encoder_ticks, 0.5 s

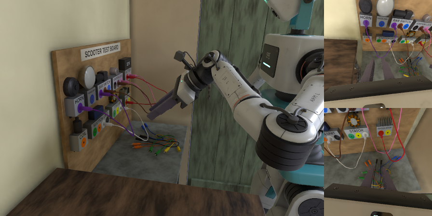R joints 20 27 -27 128 10 -96 51, 514 -207 943, 69 -4 -72, -21 -97 -14, 29. L joints 60 56 -55 132 46 -79 74, 518 182 1048, 71 -18 -68, 0 -97 25, 26. Torso joints 391. Base. Camera 372 908 1320, 15 -93 -33, -98 -17 3
2280,2356,1743,3507,2157,954,2627,29,2736,2687,1421,3549,2571,1147,2886,26,391,0,0,2048

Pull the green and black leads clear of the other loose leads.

2325,2338,1782,3315,2272,872,2579,29,2722,2718,1429,3551,2577,1172,2873,26,391,0,0,2048
